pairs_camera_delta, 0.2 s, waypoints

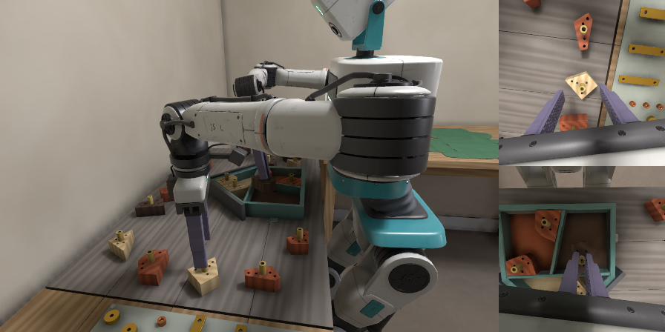R 46 23 850, 20 93 31, -36 37 -86, 13. L -94 162 558, 4 92 38, 7 38 -92, 72. Base. Camera 452, -4 -92 -38

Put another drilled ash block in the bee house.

R: position x=+0 y=+2 z=+1 rotation rx=+0.0 ry=-0.7 rz=-0.3 grip=-12 | L: position x=+0 y=+8 z=+3 | base forward=+0 left=+0 turn_left=+0.0
